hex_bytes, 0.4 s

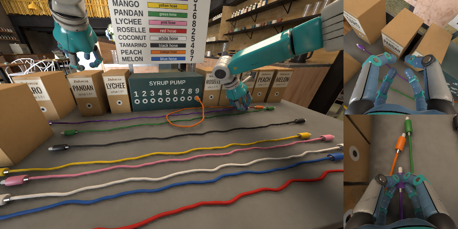R 333 224 518, 63 77 10, -43 46 -78, 11, tips 0 -7 122, 6 0 122, 0 18 122, -19 0 123. L -263 28 400, -42 66 62, 13 -64 76, 25, tips 0 19 123, 19 0 123, 0 -19 123, -20 0 124. Base. Head -20 27. Camera 248, 0 46 89, 100 0 0

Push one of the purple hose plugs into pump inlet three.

98B7B967E800800800FFF8008247E17C38007E08007C97E983C8007E2800800800800800800CD1800800800800800800800800800800800800800800800800800
